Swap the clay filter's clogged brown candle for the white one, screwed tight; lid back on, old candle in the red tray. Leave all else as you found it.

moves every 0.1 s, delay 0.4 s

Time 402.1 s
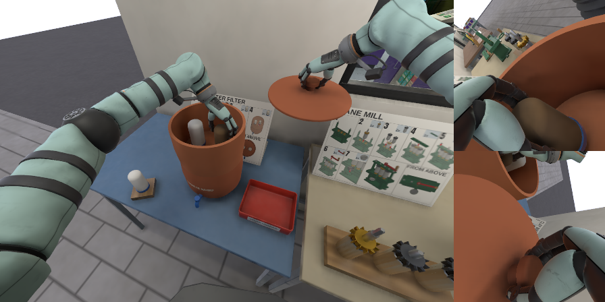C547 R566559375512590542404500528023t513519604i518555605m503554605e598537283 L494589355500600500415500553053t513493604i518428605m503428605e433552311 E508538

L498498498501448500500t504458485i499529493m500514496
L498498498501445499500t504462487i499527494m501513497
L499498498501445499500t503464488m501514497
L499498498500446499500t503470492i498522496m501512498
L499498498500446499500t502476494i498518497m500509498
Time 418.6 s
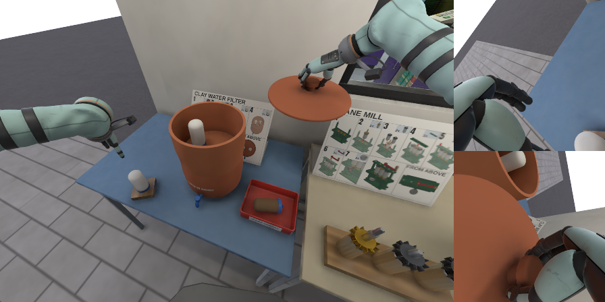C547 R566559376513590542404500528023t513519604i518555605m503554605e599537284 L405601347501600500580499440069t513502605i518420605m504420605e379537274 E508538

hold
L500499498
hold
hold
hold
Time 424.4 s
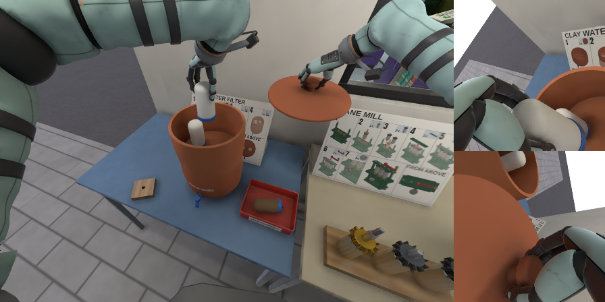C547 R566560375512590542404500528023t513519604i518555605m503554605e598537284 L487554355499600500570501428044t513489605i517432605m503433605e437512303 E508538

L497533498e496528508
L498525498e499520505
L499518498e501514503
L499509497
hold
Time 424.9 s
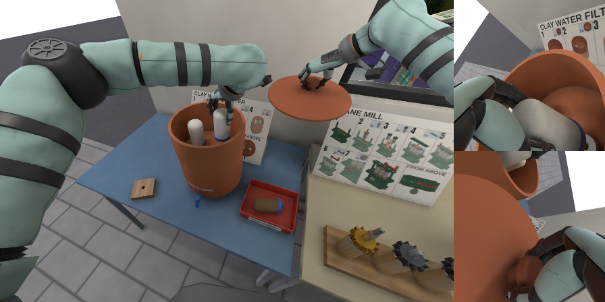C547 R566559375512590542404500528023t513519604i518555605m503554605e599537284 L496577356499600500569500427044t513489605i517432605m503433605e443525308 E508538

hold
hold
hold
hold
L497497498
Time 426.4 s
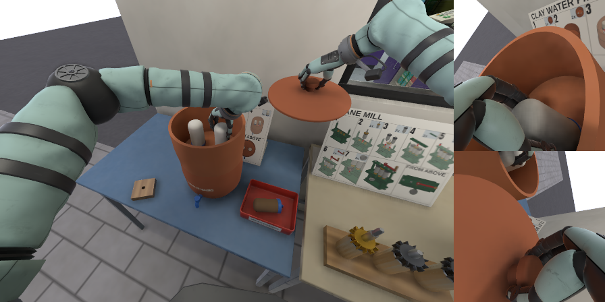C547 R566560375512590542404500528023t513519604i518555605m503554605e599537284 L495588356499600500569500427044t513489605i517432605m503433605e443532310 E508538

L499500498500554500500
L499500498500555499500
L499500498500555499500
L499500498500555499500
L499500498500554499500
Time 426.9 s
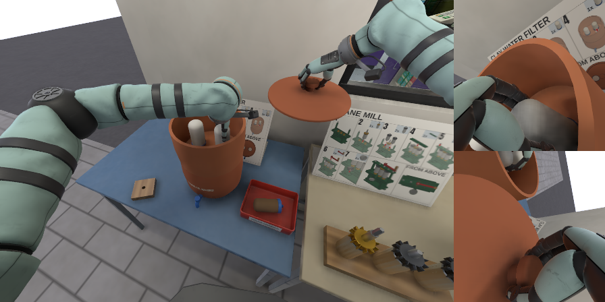C547 R566560375512590542404500528023t513519604i518555605m503554605e599537284 L496589356499600499510500401044t512489604i517432605m503432605e428541310 E508538

L499500498500554499500t504469492
L499500499500555499500
L500500499500555499500
L500500498500554500500
L500500498499554500500
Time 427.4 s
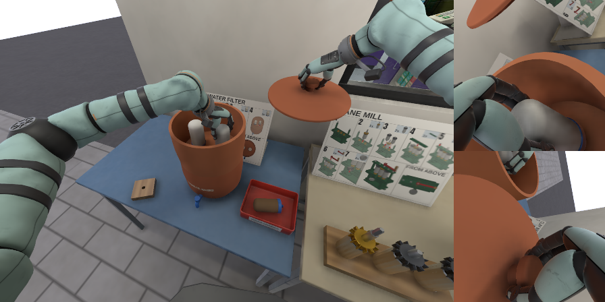C547 R566560376512590542404500528023t513519604i518555605m503554605e599537284 L495590355499600500419499441044t512489604i517432605m503432605e413552306 E508538

L500500498499554500500
L499499498500547500500
L499500497501539500500
L499500497500534500500
L499497497500522500500
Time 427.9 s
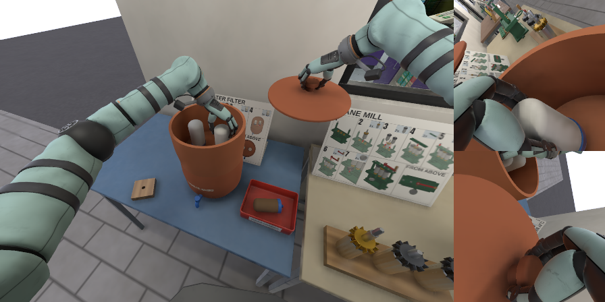C547 R566560375513590542404500528023t513519604i518555605m503554605e599537284 L495590356500600500408500539044t514489605i517432605m503433605e428557310 E508538

L499494497t499470492i500521496
L498493496
hold
hold
hold
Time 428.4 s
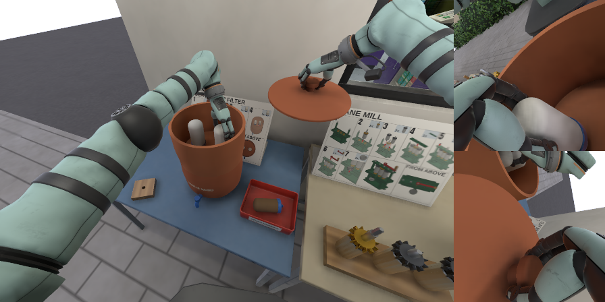C547 R566560376512590542404500528023t513519604i518555605m503554605e598537284 L495590356500600500446500584044t516489605i518432605m503433605e456550311 E508538

L498497495t498476495i499518497m501510498
L498500495t499490499i499507499m500504499
Lt500501500i500499500m500499500
L498499496500497500500i500498500
L498499496500484500500t501501500i500498500m500498500
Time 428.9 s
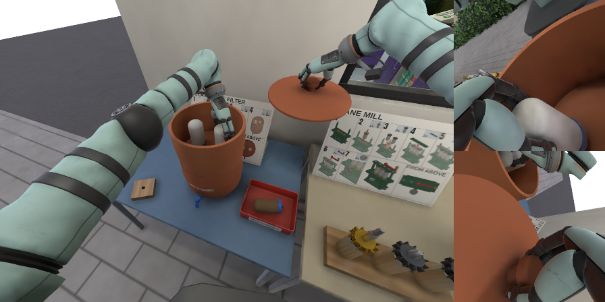C547 R566560375512590542404500528023t513519604i518555605m503554605e599537283 L495589356500600500446500584044t515489605i518432605m503433605e456549310 E508538

L498499495500470500500t501501500i500498500m500498500e448523504
L497499495500462499500t500505500i500495500m500495500
L497498497501455499500t500506500i500495500m500495500
L498497497501449499500t499505500i500497500
L499497497500446499500t499501500i499500500
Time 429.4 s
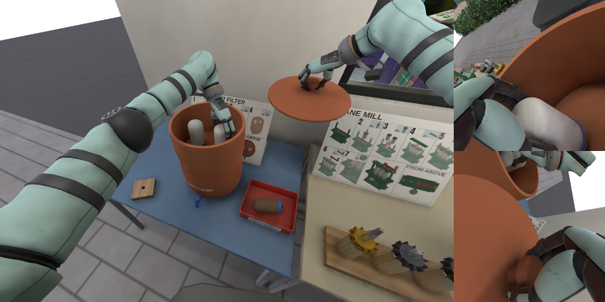C547 R566560375512590542404500528023t513519604i518555605m503554605e598537284 L495590356499600500432499574049t514492605i518430605m504431605e450551311 E508538

L499498498500446499500t499499500
L499499498501446498500t499498500
L499499498501446498500
L500498498500446499500
L500497498501446499500
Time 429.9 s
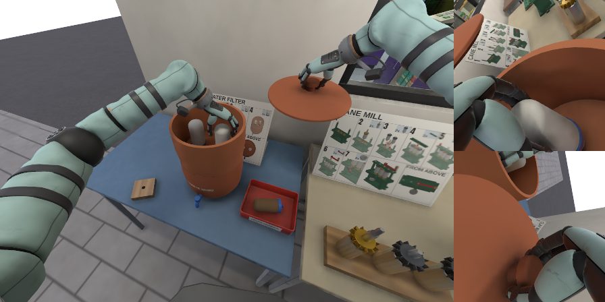C547 R566559375512590542404500528023t513519604i518555605m503554605e599537284 L495590355498600500400498491059t514497605i518425605m504426605e421560308 E508538

L501497498501447500500
L501498498501446500500
L500498498501446500500
L499497498501446501500
L499497498500446501500
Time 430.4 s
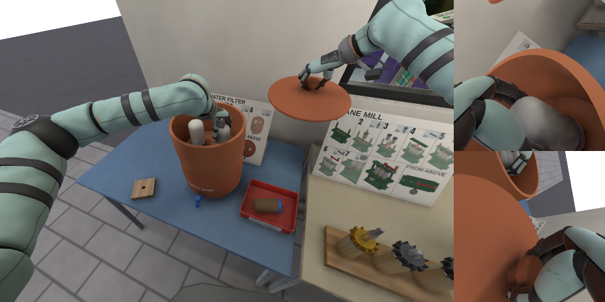C547 R566560375512590542404500528023t513519604i518555605m503554605e599537284 L495590355500600499457499410057t513496605i517426605m504426605e414551306 E508538

L500497498500451501500t500497500i500503500m500503500
L500496498501471502500t500496500i500504500m500505500
L499497498i500504500
L498498498500498500500t499496500i500504500m500505500
L498498498499505500500t499496500i500499500m500505500
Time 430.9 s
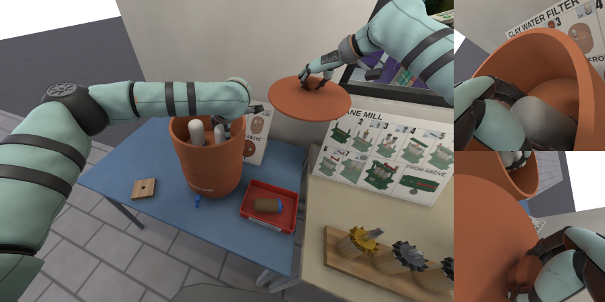C547 R566560375512590542404500528023t513519604i518555605m503554605e598537284 L495590355501600500555499417057t513496605i517426605m504426605e434539311 E508538

L499498498499525500500
L499498497500545500500t500501500i500501500m500501500
L498499497500553500500t500495500i500505500m500503499
L498499498500554499500t501489499i500509500m501505499
L499499498500554499500t501485498i500511499m501506499
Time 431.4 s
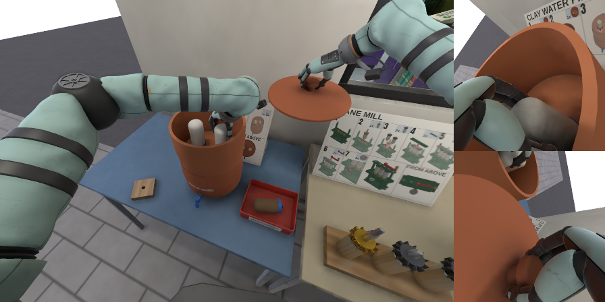C547 R566560375512590542404500528023t513519604i518555605m503554605e599537284 L495590355500600499562500421048t513491605i517429606m503431606e441535311 E508538

L500498497500555499500
L501498497500555499500t501486498i500511499m500507499
L500499497500554499500t501487498
L500498497500554499500t502487498
L500498497500554499500
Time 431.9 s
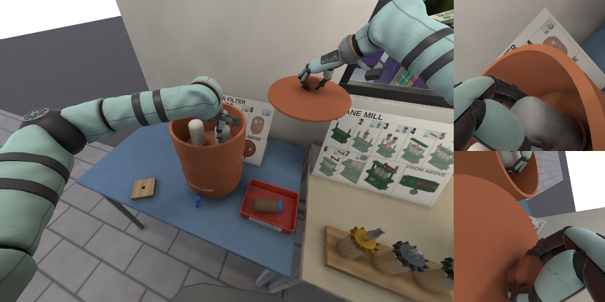C547 R566560375512590542404500528023t513519604i518555605m503554605e599537284 L495590355499600500477499403045t513488605i518430606m503431605e419549308 E508538

L500498497499554500500
L500498497499554500500
L501498496500555500500
L500498496500553500500
L500498496500545500500t504485498
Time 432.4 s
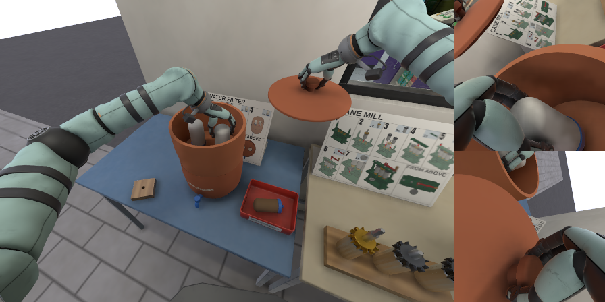C547 R566560375512590542404500528023t513519604i518555605m503554605e599537283 L495590355499600500402499480045t511488604i518430605m502431605e415558306 E508538

L499498496500538501500
L499498496501533502500t503488499i499507499m501504499
L499498495501520502500t500496500i500502500m500501500
Lt498500500i500499500m500499500
L497498495t497501500i500498500m500498500
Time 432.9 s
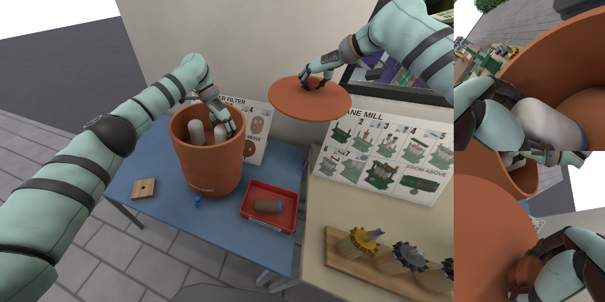C547 R566560375512590542404500528023t513519604i518555605m503554605e599537283 L495590356501600499427501568045t512489604i518431605m502433605e440556311 E508538

L497498496500497501500t498501500i500498500m500497500
L497498495500483500500t499502500i500497500m500497500e470516505
L497498495501469500500t500505500i500495500m500494500e446527504
L496498496501461500500i500497500m500495500
L497498497500453500500t501503500m501497500
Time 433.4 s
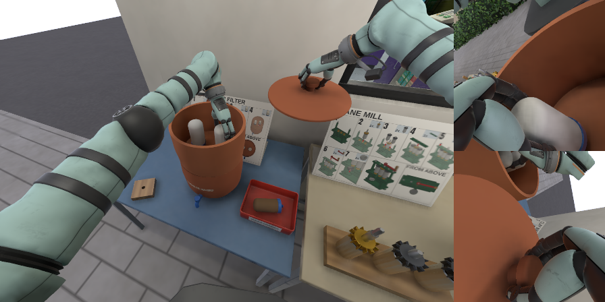C547 R566560375512590542404500528023t513519604i518555605m503554605e599537284 L495590356500600500445500584048t512491605i518430605m502431605e457550310 E508538

L498498498500448499500t501501500
L499498498501446499500t501500500
L499498498501445499500
L499498498500446498500
L499498498500446498500
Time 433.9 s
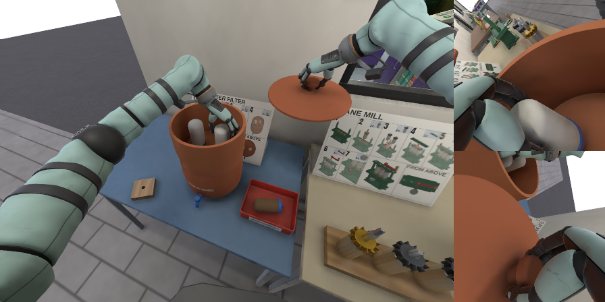C547 R566559375512590542404500528023t513519604i518555605m503554605e599537283 L495590355498600500404498530058t512496605i518426605m503426605e432560310 E508538

L500498498501446499500
L500498498501446500500
L500498498501446500500
L500497498501447500500
L500497498501446500500
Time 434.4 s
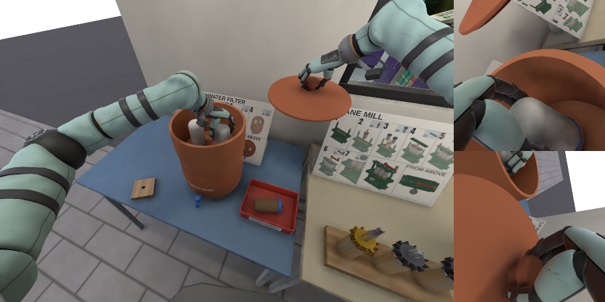C547 R566559375512590542404500528023t513519604i518555605m503554605e599537284 L495590355499600499426499433058t512496605i518426605m503426605e414559306 E508538

L500498498500446501500
L500497499500446501500e549470506
L499496498501453501500t500496500i500503500m500504500
L499496498501473502500t500495500i500504500m500505500
Li500504500m500505500
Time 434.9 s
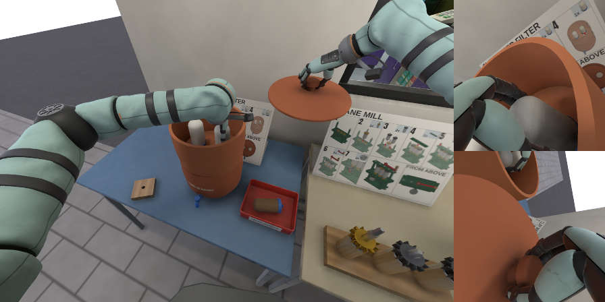C547 R566559375512590542404500528023t513519604i518555605m503554605e599537284 L495590355501600499520499402058t513496605i518426605m503426605e425548310 E508538

Lt500496500i500505500m500505500
Lt500496500i500499500m500501500
Lt500496500i500499500
Li500503500m500501500
Lt500491499i500508499m500504499
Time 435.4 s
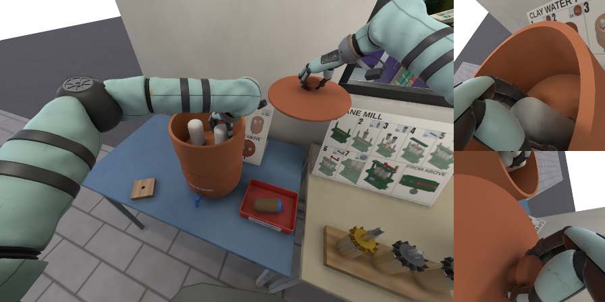C547 R566560375512590542404500528023t513519604i518555605m503554605e598537284 L495590356500600501568501427050t513492605i518428605m503430605e441537311 E508538

Lt501486498i500511499m500507498
L498498498500516499500
L499498497499538499500t501485498i499511499m500508499
L499498497500550500500
L499498498500554500500
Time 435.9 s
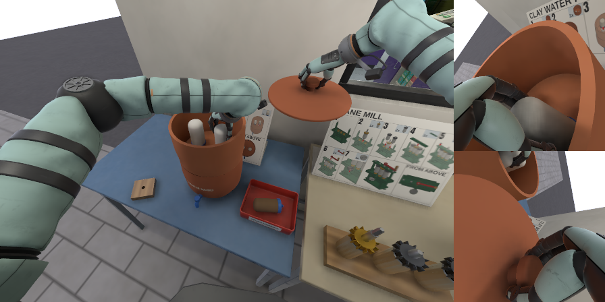C547 R566559375512590542404500528023t513519604i518555605m503554605e598537284 L495590355499600500568501427046t513489605i518430605m503431605e441537311 E508538

L499498497500555500500
L499498497500554499500
L499498497500554499500
L499498497500555499500
L500499497499554499500
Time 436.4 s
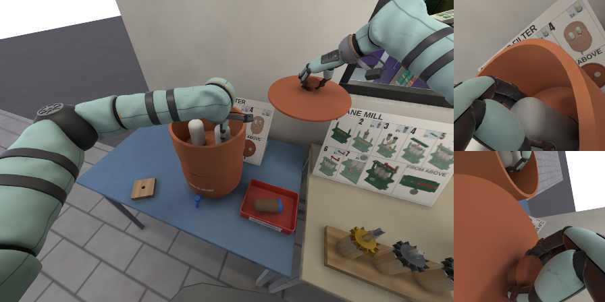C547 R566559375512590542404500528023t513519604i518555605m503554605e599537283 L495590355499600499506499400045t513488604i517430605m503432605e425548309 E508538

L500498497499554499500
L500498497499554499500
L500498497500554500500
L500498497500554500500
L500498497500554500500
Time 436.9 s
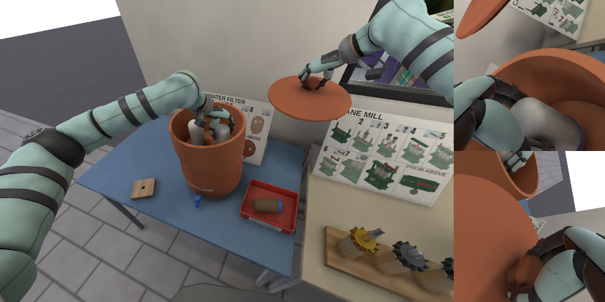C547 R566559375512590542404500528023t513519604i518555605m503554605e599537283 L495590355499600500412499453045t513488604i517430605m502432605e413558305 E508538

L500498497500549500500
L499498496500541501500
L499498496501535501500t500485498i500509499m501506499
L499498496501525501500t500493500i500504500m501503500
L498498496501511502500t499500500i500499500m500499500
